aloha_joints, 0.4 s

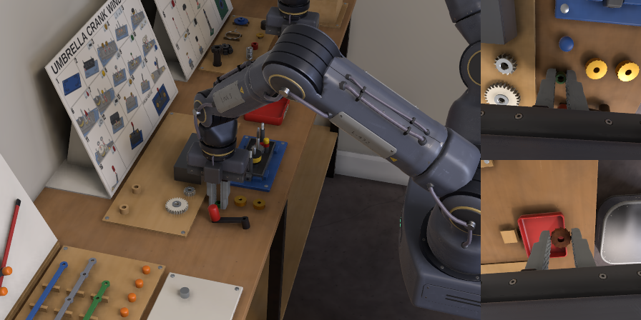R joints 18 32 5 89 -27 56 -91, 494 -353 110, 0 0 -100, -100 -3 0, 26. L joints -10 61 8 81 -36 50 -47, 533 54 7, 0 0 -100, -100 -3 0, 13. Torso joints 464. Base. Camera 147 1218 1010, 23 -77 -59, -96 -29 1
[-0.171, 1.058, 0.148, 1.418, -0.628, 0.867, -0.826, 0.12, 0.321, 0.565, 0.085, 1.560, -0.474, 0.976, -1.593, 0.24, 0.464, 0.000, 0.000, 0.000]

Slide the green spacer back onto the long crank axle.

[-0.181, 1.004, 0.164, 1.424, -0.608, 0.919, -0.836, 0.06, 0.321, 0.564, 0.085, 1.561, -0.474, 0.975, -1.593, 0.15, 0.465, 0.000, 0.000, 0.000]
